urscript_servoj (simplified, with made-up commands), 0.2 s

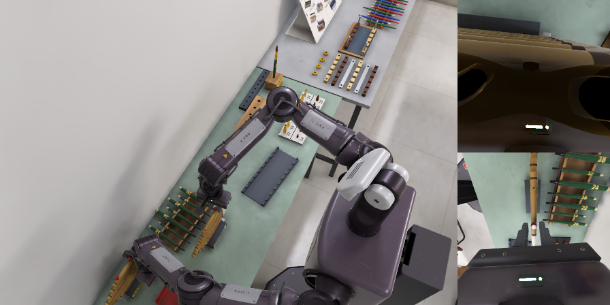R joints 101 15 -116 88 -68 11 70, 497 -46 962, 0 0 -100, 100 5 0, 22. L joints 78 15 -124 40 -55 19 123, 609 232 801, 0 0 -100, -3 -100 0, 12. Torso joints 800. Base. Camera 167 442 2220, 26 -48 -84, -90 -44 -3
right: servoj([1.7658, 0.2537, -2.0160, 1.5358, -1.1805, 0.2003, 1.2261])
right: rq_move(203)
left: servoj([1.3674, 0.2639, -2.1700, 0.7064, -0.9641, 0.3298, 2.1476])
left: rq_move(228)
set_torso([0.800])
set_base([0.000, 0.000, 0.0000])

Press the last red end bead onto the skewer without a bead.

right: servoj([1.8255, 0.2834, -2.0116, 1.5851, -1.1984, 0.2367, 1.2391])
left: servoj([1.4571, 0.3524, -2.1245, 0.8777, -1.0250, 0.2733, 2.1727])
left: rq_move(254)
set_base([0.000, 0.000, 0.0002])
